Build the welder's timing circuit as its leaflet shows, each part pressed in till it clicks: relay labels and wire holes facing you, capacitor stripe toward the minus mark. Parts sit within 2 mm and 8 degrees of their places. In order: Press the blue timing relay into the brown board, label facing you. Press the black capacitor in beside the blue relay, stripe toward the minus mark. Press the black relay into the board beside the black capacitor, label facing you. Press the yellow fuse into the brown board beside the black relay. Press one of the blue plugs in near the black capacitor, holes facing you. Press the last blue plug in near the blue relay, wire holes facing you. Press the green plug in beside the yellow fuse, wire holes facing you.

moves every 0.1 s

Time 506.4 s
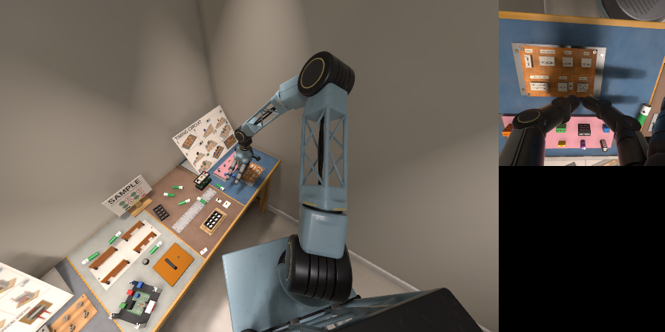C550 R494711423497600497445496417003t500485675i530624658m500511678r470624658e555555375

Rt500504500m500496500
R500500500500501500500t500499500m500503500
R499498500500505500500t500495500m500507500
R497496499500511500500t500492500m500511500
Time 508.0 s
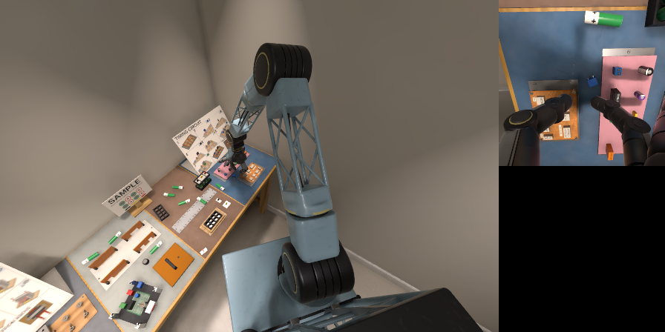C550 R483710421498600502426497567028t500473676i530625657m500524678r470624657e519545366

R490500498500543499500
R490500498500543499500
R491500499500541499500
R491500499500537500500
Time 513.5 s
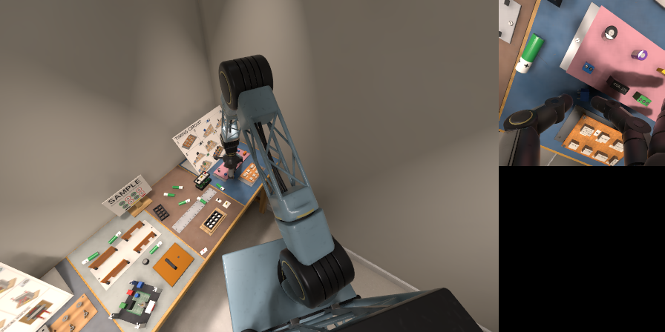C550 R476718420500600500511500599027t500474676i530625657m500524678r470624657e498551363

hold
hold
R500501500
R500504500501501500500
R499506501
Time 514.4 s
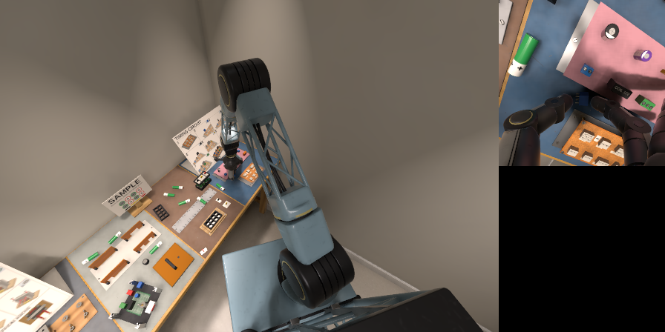C550 R476722421500600501512499599027t500474676i530625657m500524678r470624657e497554365

R500505500
R500503500
R500502500
R500502500
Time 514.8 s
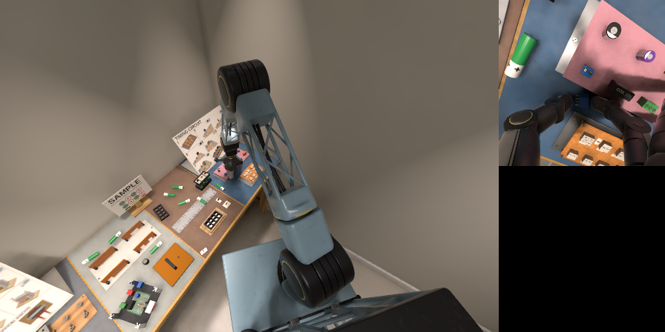C550 R476723421500600501512499599027t500474676i530625657m500524678r470624657e497555365

R501502500
hold
R500500500
R500500500
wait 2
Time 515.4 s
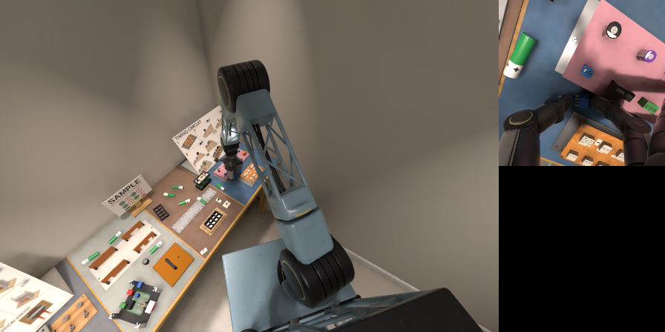C550 R476723421500600501512499599027t500474676i530625657m500524678r470624657e497555366

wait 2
Rt500501500m500499500
Rt500504500m500495500
Rt500505500
R500501500t500505500m500495500
Rt500505500m500495500
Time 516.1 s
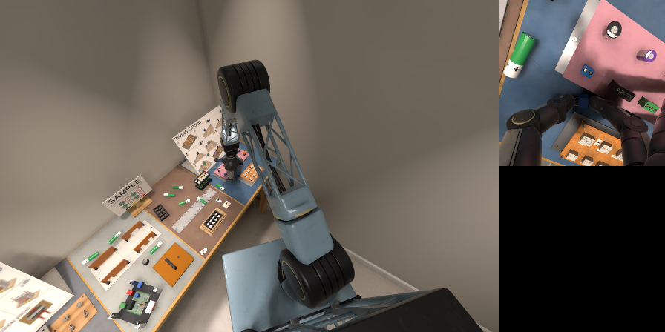C550 R476723421500600501512499599019t500477676i530625657m500520678r470624657e497555366

Rt500505500m500495500
Rt500502499m500497499
Rt500504498i500498502m500493497r500496503
Rt500507497i500494505m500489495r500493506
Ri500490508m500488495r500492506
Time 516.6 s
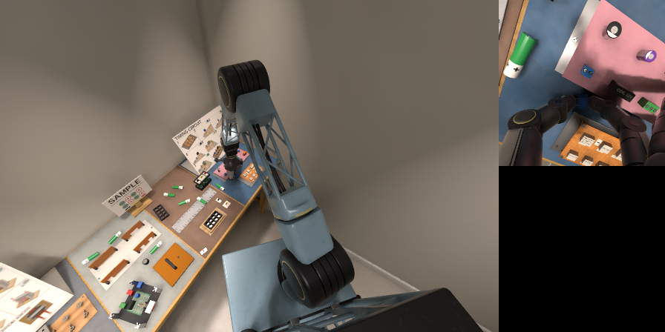C550 R476723421500600501512499599016t500479676i530623659m500518678r470621659e497555366

R500500500t500508497m500489496r500492506
Ri500492506r500492506
R500501500i500492505r500492505
Rt500507498i500492505r500492505
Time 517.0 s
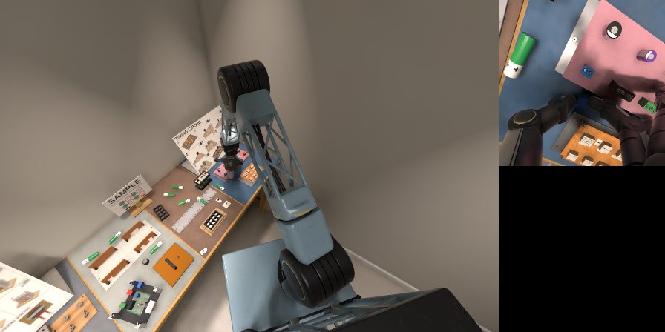C550 R476723421500600501512499599015t500479675i530612667m500517677r470612667e497555366

Ri500492505r500492505
Ri500492505r500493504
Ri500492505r500493504
R500500500i500492504r500493504
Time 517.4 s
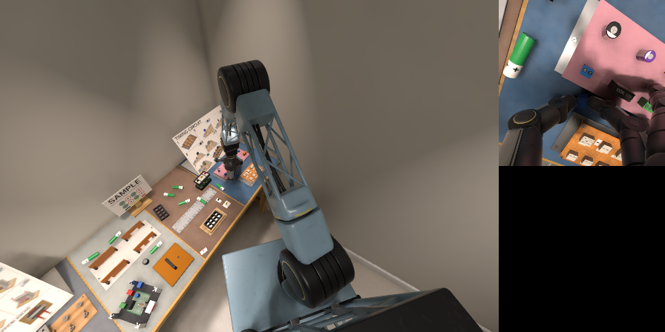C550 R476723421500600501512499599015t500479676i530605671m500517677r470604671e497555366

R500499499
R500499499r500494503
R500497499i500494503r500494503
R500494500t500504498i500496502m500497499r500498501
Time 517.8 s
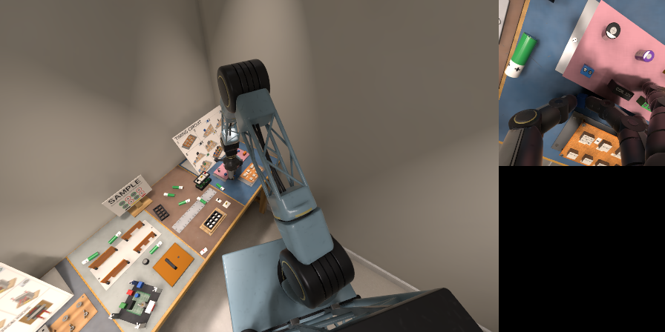C550 R476722421500600501512499599011t500480675i530599674m500515677r470597675e497554365

R500490500t500504499i500502499r500504498
R501487500i500506497r500508496
R501485497i500508496m500496499r500509496
R501484494500499500500t500502499i500504498m500495499r500505498
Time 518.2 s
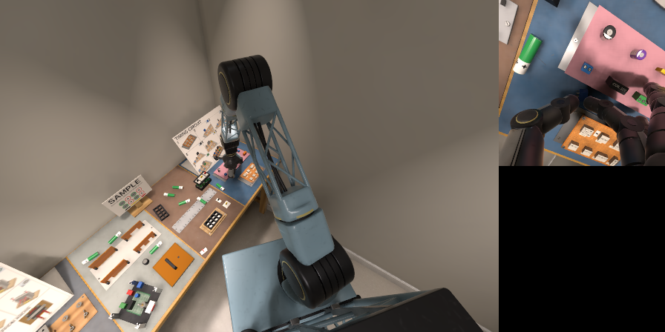C550 R476718420500600501512499599005t500484674i530602673m500512676r470603672e498551363

R501486489500497500500t500503499i500500499m500494498r500499500
R501493491t500499502i500521485m500503503r500520485
Rt500501502m500502503
Rt500501502m500501503r500518487
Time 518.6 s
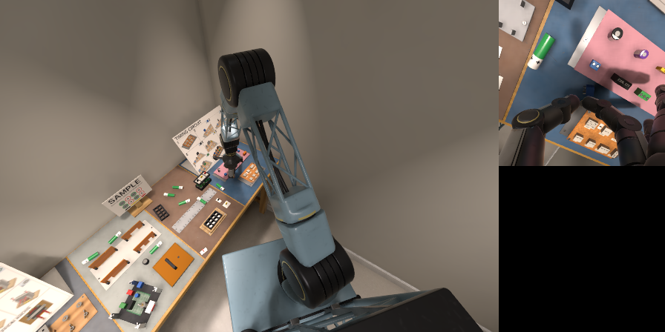C550 R476714417500600501510499600004t500484675i530619662m500511677r470618662e499547360

R500500500t500504501m500497501
Rt500498500m500503500
R500501501502500500500t500494500m500508500
R500503503503501500500t500490500m500512500
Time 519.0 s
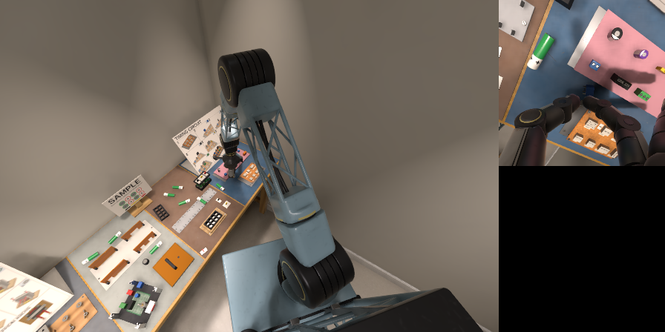C550 R476714417500600502510498600005t500484676i530625657m500513678r470625657e498547360

R499504505503502499500t500489500m500511500
R499504505503502499500
R499505504504501499500m500504500
R500504504504501500500
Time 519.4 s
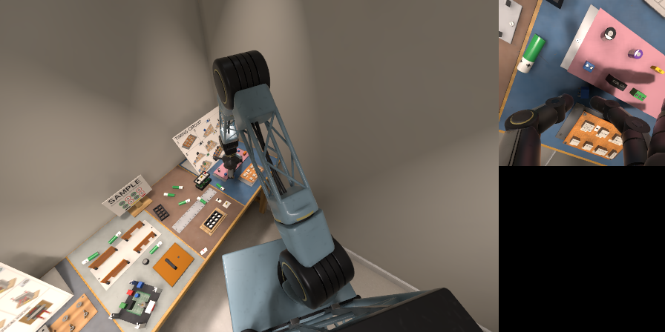C550 R476716420501600507512493599026t500474676i530625657m500523678r470625657e495548359

R499505502
R500505501
R500507500
R500507500
